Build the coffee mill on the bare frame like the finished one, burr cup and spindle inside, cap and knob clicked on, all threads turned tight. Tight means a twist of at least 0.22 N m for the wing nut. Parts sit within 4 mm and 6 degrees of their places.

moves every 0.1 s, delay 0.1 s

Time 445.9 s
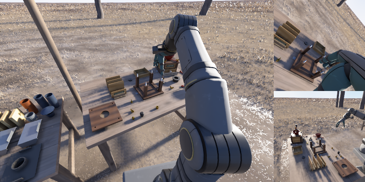C540 R533560366500600500483500599081t513490603i518589604m503590605e540551272 E490539

hold
R501498501
R501493501e500493500
R501486501e500486500
R500479500e500478500
R500473500e500476502
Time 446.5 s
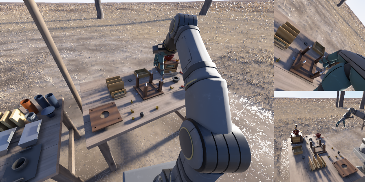C540 R533560366500600500483500599081t513490603i518589604m503590605e540551272 E490539

R500470501e500475503
R501471501e500475502
R500473501e500475501
R500475500e500475500
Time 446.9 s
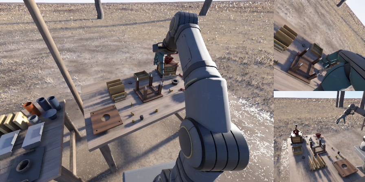C540 R533559366500600500483500599081t513490603i518589604m503590605e540550273 E490539

R500475500e500475500
R501475501e500475500
R501475501e500475500
R501475501e500475500
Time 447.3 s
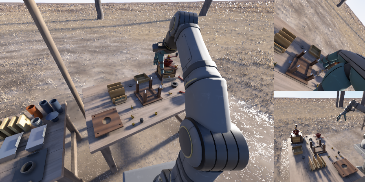C540 R533558366500600500483500599081t513490603i518589604m503590605e540551273 E490539

R501475501e500475500
R500475500e500475499
R500476501e500475499
R500476501e500475499
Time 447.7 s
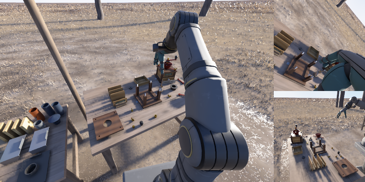C540 R533559366500600500483500599081t513490603i518589604m503590605e540551273 E490539

R501479501e500474497
R501485500e500478496
hold
hold
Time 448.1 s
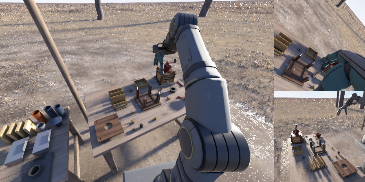C540 R533560366500600500483500599081t513490603i518589604m503590605e540551272 E490539

R500499501
hold
hold
hold
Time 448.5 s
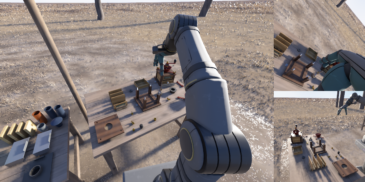C540 R533560366500600500483500599081t513490603i518589604m503590605e540551272 E490539

E500503
E498520
E496543
E494560
E495556
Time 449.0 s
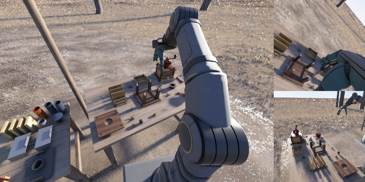C546 R532558367500600500482500598081t513490603i518589604m503590605e540549273 E489545

hold
hold
hold
hold
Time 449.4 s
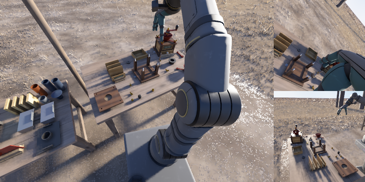C554 R531555369500600500481500598081t513490603i518589604m503590605e539545276 E489554

hold
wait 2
B502499502
B510494508
B521486517
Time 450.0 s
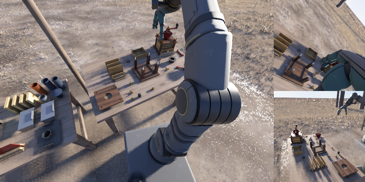C555 R531555370500600500481500598081t513490603i518589604m503590605e540545277 E489554

B533479526
B543474534
B550470540
B553468544
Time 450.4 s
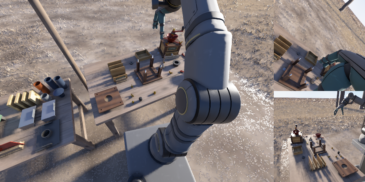C555 R531555370500600500481500598081t513490603i518589604m503590605e539545277 E489554

B554468544
B553469542
B548471538
B540476533
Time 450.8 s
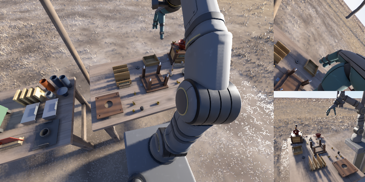C555 R531555370500600500481500598081t513490603i518589604m503590605e539545276 E489554

B529482525
B518489515
hold
hold
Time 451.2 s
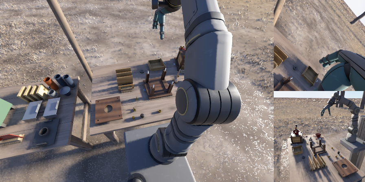C555 R531555369500600500481500598081t513490603i518589604m503590605e539545275 E489554

hold
hold
hold
R488507512t500504501i500497501m500496500
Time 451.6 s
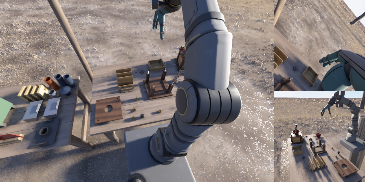C555 R531555370500600500481500598081t513490603i518589604m503590605e539545276 E489554

R474514522t500509501i500491501m500491500
R462525532501500500500t500511501i500489501m500488500
R457532535t500513500i500488500m500488500
R457538535t500511500i500490500m500488500
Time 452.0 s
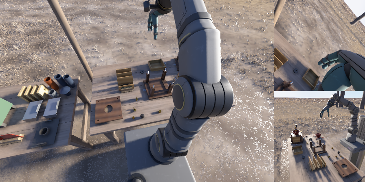C555 R524559376500600500481500598071t513498605i518580606m503582605e538546280 E489554

R458542534501500501500t500511500i500489500m500488500
R460545534t500513500i500489500m500488500
R461547532t500512500i500489500m500488500
R463549530501500500500t500511500i500489500m500490500
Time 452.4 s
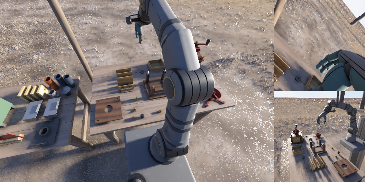C555 R509573388500600501481499598044t513511605i518567606m503567605e535548289 E489554

R465550529502500500500t500503500i500494500m500495500
R467553527t500503500i500496500m500497500
R469554526502500501500t500504499i500496499m500498499
R472557524t501516496i500489497m500494498
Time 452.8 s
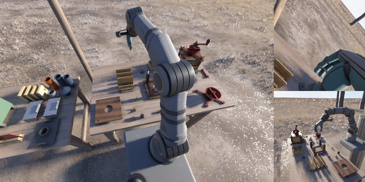C555 R496591398500600502481498598026t513519605i518558606m503558605e530553299 E489554

R475559522t500503499i500498499m500499499
R477561519t500498501i500503501m500501501
R480563516501500501500
R484564513m500501501
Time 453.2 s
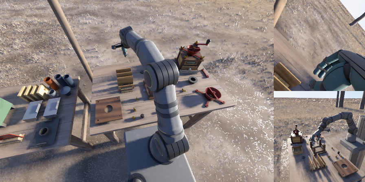C555 R486612406499600503481497598016t513526603i518553604m503556604e524560308 E489554

R487565510502500500500i500501500
R491566508t500499500
R493565505
R497556503501500501500
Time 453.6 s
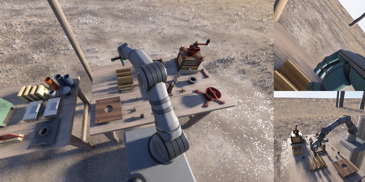C555 R481635411499600504481496598022t513523605i518557605m503557605e519568314 E489554

R499543501
R501525500
R501511500
hold
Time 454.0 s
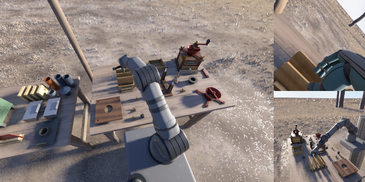C555 R480652411499600505481495598022t513522605i518557605m503557605e516574318 E489554

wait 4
R501499500
hold
hold
R502508499
R502517499500499500500
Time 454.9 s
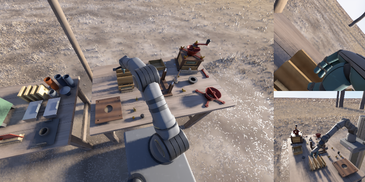C555 R480653411499600505481494598022t513522605i518557605m503557605e515575318 E489554

R501523499
R501521500
R500514500
hold
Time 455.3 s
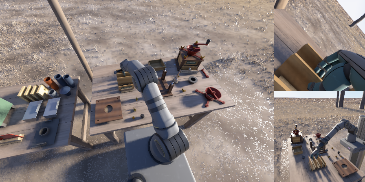C555 R480660411499600505481495598022t513522605i518557605m503557605e515577319 E489554

hold
hold
Rt501506500i500494500m500494500
Rt501511500i500489500m500490500
hold
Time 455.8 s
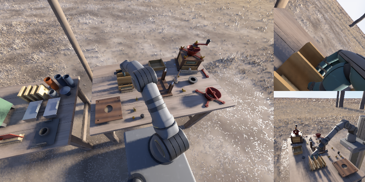C555 R480661411499600505481495598017t513524605i518554606m503554606e514578320 E489554

hold
hold
Rt500504499i500497499
Rt499506498i500496499m500498499
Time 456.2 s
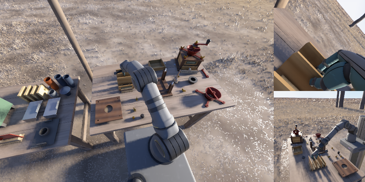C555 R480661411499600505481495598004t514531605i518547606m503548606e514578320 E489554

Rt499507498i500494499
Rt499508497i499493498m500497498
Rt499509497
Rt499510496i499493496m500496498
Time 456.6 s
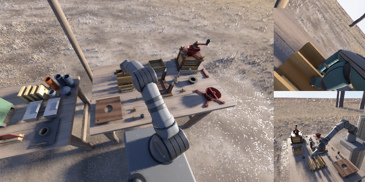C555 R480661411499600505481495598002t513532605i518546606m503547605e514578320 E489554

hold
hold
R501489500
R501480500
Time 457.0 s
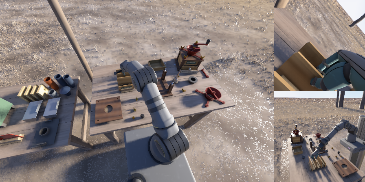C555 R480661411499600505481495598002t512532604i518546605m503547605e514578320 E489554

R501474500
R501475500
R501482500
hold
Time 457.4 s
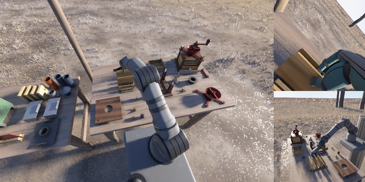C555 R480652411499600505481494598002t512532604i518546605m503547605e516574318 E489554

Rt499502500i500500501m501500501
Rt499504500
Rt499505500i500499501m501500501
R501497500t500507499i500497500
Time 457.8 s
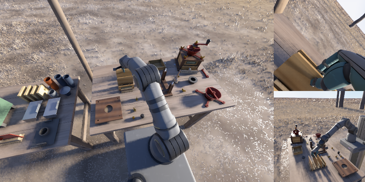C555 R480652411499600505481495598004t511532605i518547606m504548606e516574317 E489554

R504484500t501508498i500495498m500497498
R509469500500501499500t501508497i500494497m499495497
R521457499
R533454499t500501499m499498499
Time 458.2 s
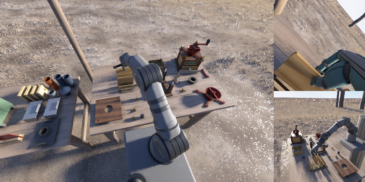C555 R483643411499600505481495598002t511532605i518546606m503548606e519570315 E489554

R544457499500501499500t500502498m500498499
R551462499t500503497m501497498
R555467499t501506496m501496498
R557471498500501499500t502508497
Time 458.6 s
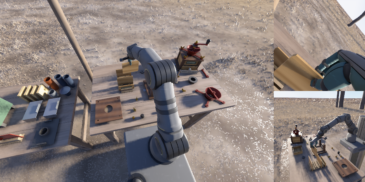C555 R497631411500600506482494598003t511530604i518545605m503547605e526563312 E489554

R559475498t503511497m501496499
R560478499
R561481499500501499500
R562484499
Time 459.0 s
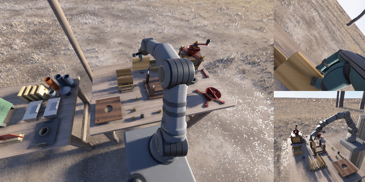C555 R518622410501600506483494598002t512532604i518546605m505547605e536558307 E489554

R562487499
R561491499500501499500
R554498499
R544506499
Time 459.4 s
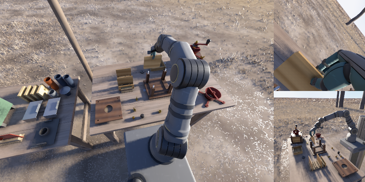C555 R539618409502600506484494599002t512532604i518546605m505547605e545556305 E489554

R528516499
R514524500
R504528500
R500527501
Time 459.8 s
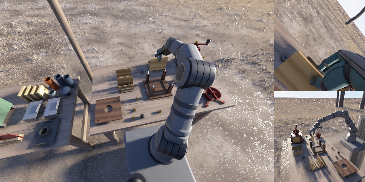C555 R549624409502600506484494599002t512532604i518546605m505547605e549557305 E489554

R500518500
R500509500
hold
hold
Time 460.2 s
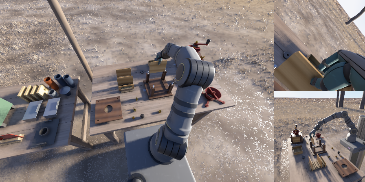C555 R549630409503600506484494599002t512532604i518546605m505547605e550559307 E489554

hold
hold
R500500500502500500500
R500501500504500500500
